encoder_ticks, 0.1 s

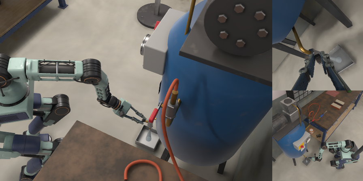R joints 3 96 17 84 29 -58 23, 632 5 281, 72 -30 -62, -67 -52 -53, 20. Torso joints 86. Camera 415 -769 1628, 14 59 -80, 98 -20 2
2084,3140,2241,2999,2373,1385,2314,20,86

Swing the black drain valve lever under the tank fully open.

2058,3113,2219,3004,2391,1422,2239,0,86
